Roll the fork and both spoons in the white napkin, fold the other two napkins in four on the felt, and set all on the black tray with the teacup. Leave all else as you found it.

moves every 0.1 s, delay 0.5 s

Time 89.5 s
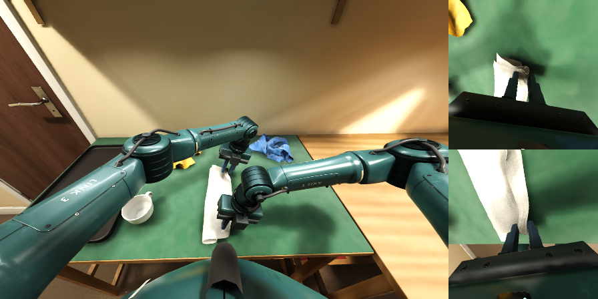C540 R506621298475597500597525499020e594552297 L507619351475597500597525499020e465553302 E500540

R505498500500499494500e493492505 L506498500500500494500e492497502
R503494500500500495515 L503494500500500495515e489494503
R502489500500500495500 L502490500501500496500
R502486501500500496522 L502487500500500496507
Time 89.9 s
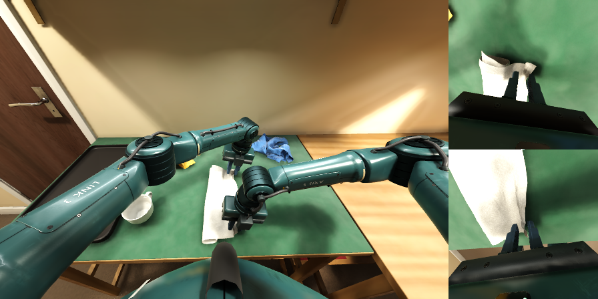C540 R512622298485599500599515499020e593550297 L513621351485599500599515500020e465555302 E500540

R501485500500500496500 L502485500500500496500
R501485500500500497519 L501486500500500496508
R501488500500500498500 L500489500
R501491501500500498500 L500492500500500499500
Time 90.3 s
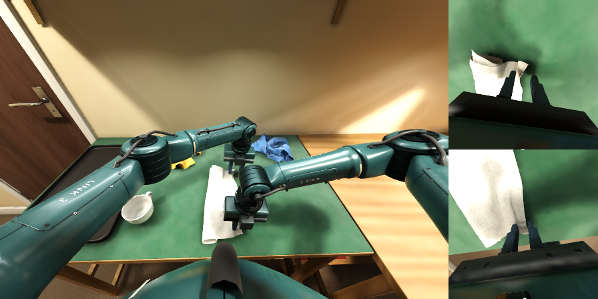C540 R514620298494600500600506500020e591547299 L515620351493600500600507500035e461553303 E500540

R500496500
L500499500
hold
hold
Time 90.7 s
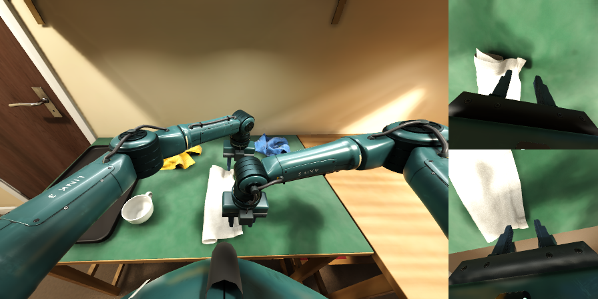C540 R515614298499600500600501500050e589543300 L516614351499600500600501500050e458551304 E500540

hold
R496500501500500500505 L496500499500500499505
R491500503500500500510 L491500498500500499510
R483500505 L483500497
R478500506500500500505 L478500496499500500505
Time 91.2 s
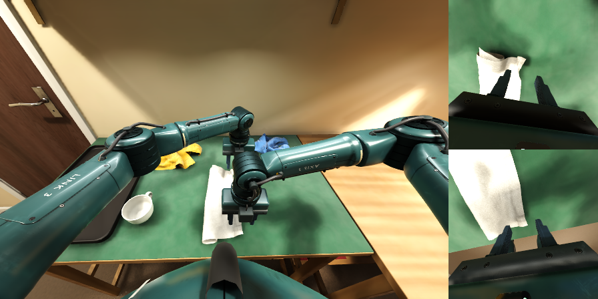C540 R515612298500600500600500500050e589542300 L516612351500600500600500500050e457550304 E500540

R474500508 L475500495
R473500509500500500505 L474499495500500499506
R474500508 L474499495500500499500
R476500507501500500506 L476500495499500499505e474498498
